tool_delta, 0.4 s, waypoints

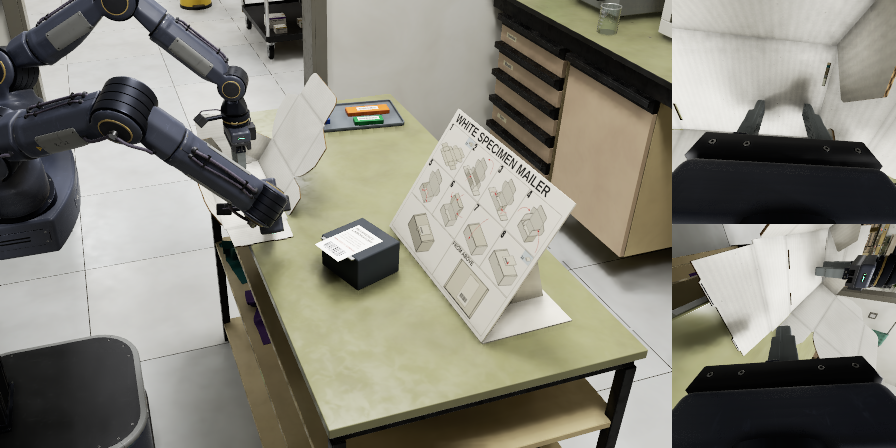R -146 858 1432, -3 54 84, -17 -83 53, 0. L -246 899 1696, 0 100 0, -31 0 95, 55. Base. Camera 1740, 0 53 85, 100 0 0

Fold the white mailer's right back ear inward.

R501501500500500500500 L501501517500500500500 B500500500
